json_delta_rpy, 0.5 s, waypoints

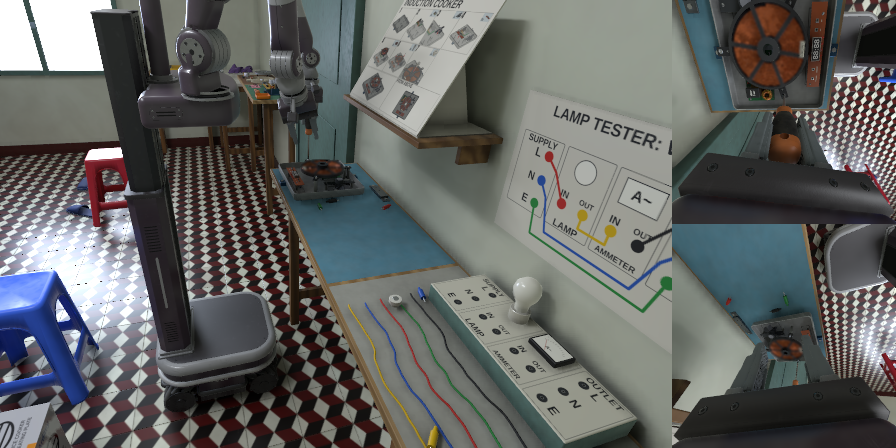R 311 -226 269, 30 32 -90, -95 18 -25, 48. L 420 152 208, 0 1 -100, -98 20 0, 33. Base. Camera 40 -1300 603, 29 82 -49, 95 -31 5

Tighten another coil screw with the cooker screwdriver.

{"right": {"position": {"x": 1.0, "y": 0.3, "z": -0.2}, "rotation": {"roll": 0.0, "pitch": 0.0, "yaw": -0.1}}, "left": {"position": {"x": -0.8, "y": -10.4, "z": 23.2}, "rotation": {"roll": 0.0, "pitch": 0.1, "yaw": 4.9}, "grip": 0.24}, "base": {"forward": 0.0, "left": -0.1, "turn_left": 0.0}}
